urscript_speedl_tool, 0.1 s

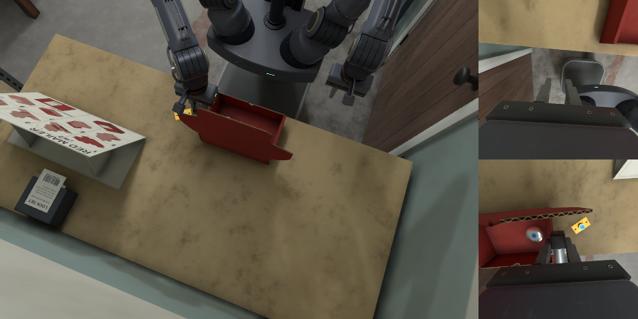R -113 920 410, -2 100 -4, -94 0 35, 27. L 303 898 435, 0 100 0, -93 0 37, 28. Base. Camera 1049, 1 97 26, 100 -1 0

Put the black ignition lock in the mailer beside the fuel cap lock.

speedl(in_tool([0.014, -0.281, 0.002, 0.00, 0.10, -0.07]), a=5) # right
rq_move(254) # right
speedl(in_tool([0.000, 0.000, 0.000, 0.00, 0.00, 0.00]), a=5) # left
rq_move(191) # left
set_base([0.000, 0.000, 0.00])
